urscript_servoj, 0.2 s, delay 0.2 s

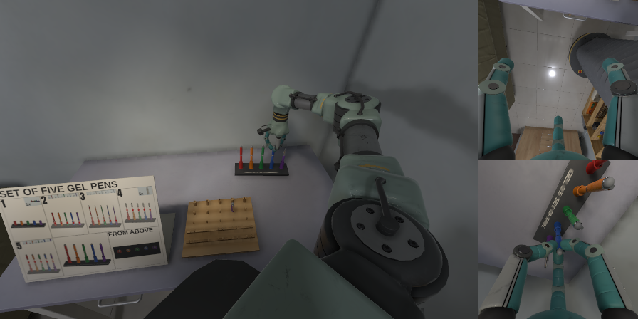R joints 84 73 -98 62 122 -91 61, 442 -640 137, 2 0 -100, 70 -71 1, 6, tips 0 -10 146, 11 6 146, -9 5 146. L joints 111 58 -83 126 -114 130 -66, 359 269 369, 0 0 -100, 0 -100 0, 142, tips 0 82 147, 71 -41 147, -71 -41 147. Torso joints 377. Base. Head -45 42. Camera 83 -59 668, 52 -52 -67, -71 -71 0
servoj([1.4684, 1.2759, -1.7065, 1.0830, 2.1321, -1.5813, 1.0568]) # right
rq_move(244) # right
set_thumb([0.000, -0.010, 0.146]) # right
set_index([0.011, 0.006, 0.146]) # right
set_middle([-0.009, 0.005, 0.146]) # right
servoj([1.9305, 1.0182, -1.4404, 2.1965, -1.9820, 2.2728, -1.1590]) # left
rq_move(0) # left
set_thumb([0.000, 0.082, 0.147]) # left
set_index([0.071, -0.041, 0.147]) # left
set_middle([-0.071, -0.041, 0.147]) # left
set_torso([0.377])
set_base([0.000, 0.000, 0.0000])
set_head([-0.7828, 0.7342])

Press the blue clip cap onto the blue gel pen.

servoj([1.4719, 1.2745, -1.7052, 1.0820, 2.1335, -1.5880, 1.0602]) # right
rq_move(255) # right
set_thumb([0.001, 0.002, 0.140]) # right
set_index([-0.008, -0.003, 0.134]) # right
set_middle([0.009, -0.002, 0.135]) # right
